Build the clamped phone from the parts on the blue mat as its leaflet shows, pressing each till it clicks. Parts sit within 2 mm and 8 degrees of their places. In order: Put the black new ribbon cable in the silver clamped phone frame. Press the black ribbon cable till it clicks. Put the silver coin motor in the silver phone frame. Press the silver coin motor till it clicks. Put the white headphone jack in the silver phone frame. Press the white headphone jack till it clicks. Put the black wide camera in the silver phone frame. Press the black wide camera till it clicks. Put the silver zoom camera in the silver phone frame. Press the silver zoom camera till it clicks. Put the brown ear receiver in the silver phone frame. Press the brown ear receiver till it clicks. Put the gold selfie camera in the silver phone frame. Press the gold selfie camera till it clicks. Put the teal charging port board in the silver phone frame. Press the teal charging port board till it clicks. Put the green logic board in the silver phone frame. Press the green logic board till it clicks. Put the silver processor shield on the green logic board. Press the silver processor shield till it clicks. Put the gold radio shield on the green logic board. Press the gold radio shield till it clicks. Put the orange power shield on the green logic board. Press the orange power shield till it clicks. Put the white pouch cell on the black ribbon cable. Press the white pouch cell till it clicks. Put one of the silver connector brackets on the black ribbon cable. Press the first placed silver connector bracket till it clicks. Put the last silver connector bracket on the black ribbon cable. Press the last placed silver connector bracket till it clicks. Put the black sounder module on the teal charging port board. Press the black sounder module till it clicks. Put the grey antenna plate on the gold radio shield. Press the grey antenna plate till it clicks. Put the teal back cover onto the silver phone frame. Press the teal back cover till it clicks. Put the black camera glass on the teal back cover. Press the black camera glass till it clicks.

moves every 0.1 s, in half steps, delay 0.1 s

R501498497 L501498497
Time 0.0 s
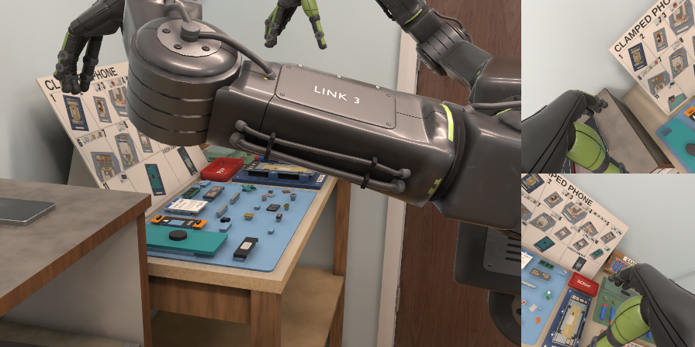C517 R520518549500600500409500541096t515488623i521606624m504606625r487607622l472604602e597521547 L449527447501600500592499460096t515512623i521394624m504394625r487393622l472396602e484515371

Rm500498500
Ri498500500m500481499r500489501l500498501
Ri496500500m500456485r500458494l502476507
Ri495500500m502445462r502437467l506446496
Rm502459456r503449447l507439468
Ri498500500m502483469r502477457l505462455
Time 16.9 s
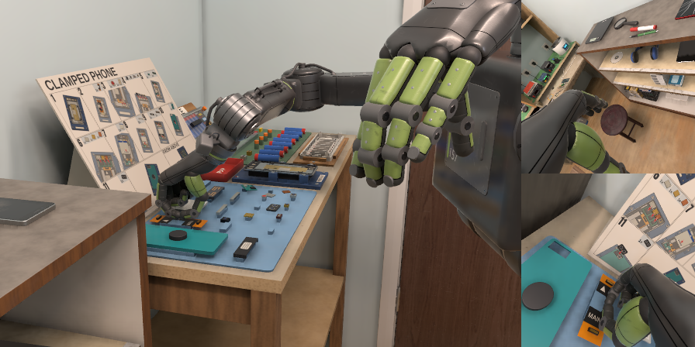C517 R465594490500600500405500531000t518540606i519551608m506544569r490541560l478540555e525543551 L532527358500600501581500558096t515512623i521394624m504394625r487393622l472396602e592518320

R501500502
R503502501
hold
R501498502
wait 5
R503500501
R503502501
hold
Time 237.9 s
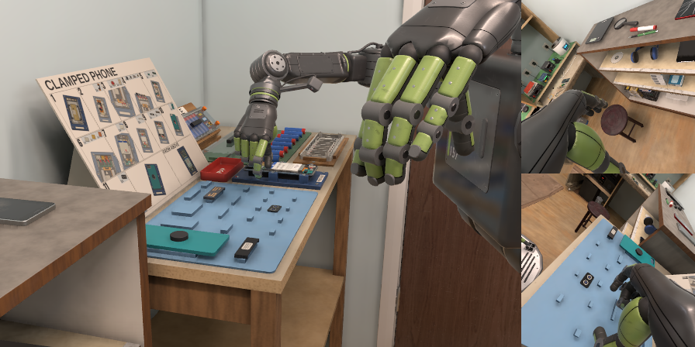C517 R503581520500600501474501403039t515510615i515584616m506544574r490540566l478539560e570535584 L532527358500600500581500558096t515512623i521394624m504394625r487393622l472396602e591518320

R488498370498498501500e413486463
R489500368
R490498369
R491500371
R490500380
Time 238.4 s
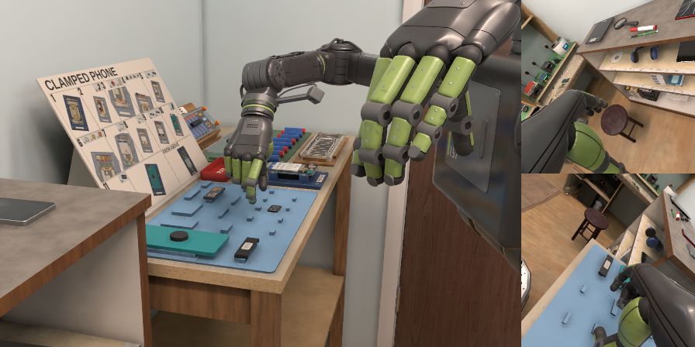C517 R499581484500600500475500403039t515510615i515584616m506544574r490540566l478539560e546531572 L532527358500600501581500558096t515512623i521394624m504394625r487393622l472396602e591518320

R489500392e425484427
R491506413
R493514433
R497522462500500500500
R500524485
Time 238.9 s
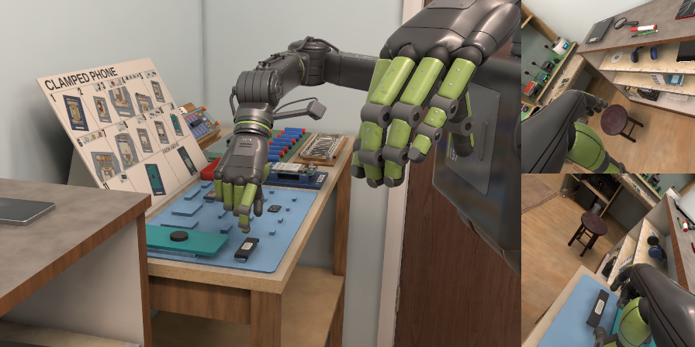C517 R497583459500600500475500403039t515510615i515584616m506544574r490540566l478539560e527529554 L532527357500600501581500558096t515512623i521394624m504394625r487393622l472396602e591518320

R501514497
hold
hold
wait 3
R502498504
hold
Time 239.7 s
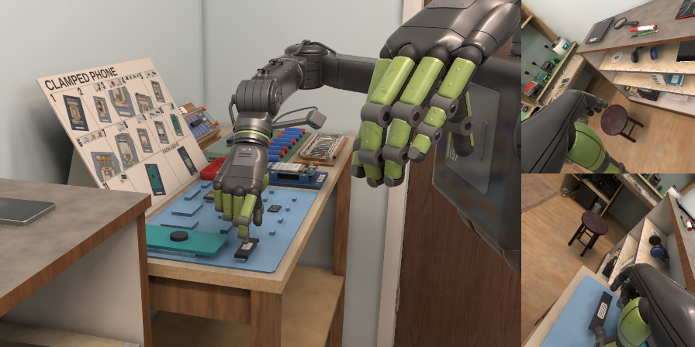C517 R497586457500600500475500403039t515510615i515584616m506544574r490540566l478539560e526531552 L532527357500600501581500558096t515512623i521394624m504394625r487393622l472396602e591518320

hold
hold
R497508499
R494518496
R494522496
R497518499
